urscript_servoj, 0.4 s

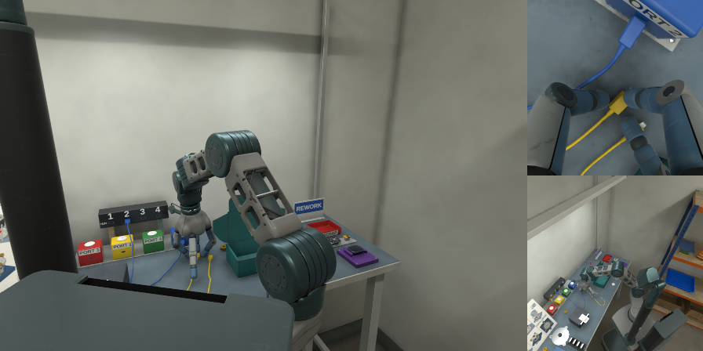R joints 31 -82 41 82 9 52 114, 535 261 22, 13 0 -99, 33 -94 4, 26, tips 0 -22 158, 26 0 158, 0 23 157, -130 0 132. Torso joints 569. Base. Camera -305 -121 543, 94 18 -27, 19 -98 0
servoj([0.5449, -1.4291, 0.7095, 1.4360, 0.1610, 0.9059, 1.9816])
rq_move(214)
set_thumb([0.000, -0.022, 0.158])
set_index([0.026, 0.000, 0.158])
set_middle([0.000, 0.023, 0.157])
set_ring([-0.130, 0.000, 0.132])
set_torso([0.569])
set_base([0.000, 0.000, 0.0000])

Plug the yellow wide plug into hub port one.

servoj([0.5371, -1.4123, 0.7263, 1.4237, 0.1525, 0.9006, 1.9763])
set_thumb([0.000, -0.023, 0.158])
set_index([0.026, 0.000, 0.157])
set_ring([-0.131, 0.000, 0.131])
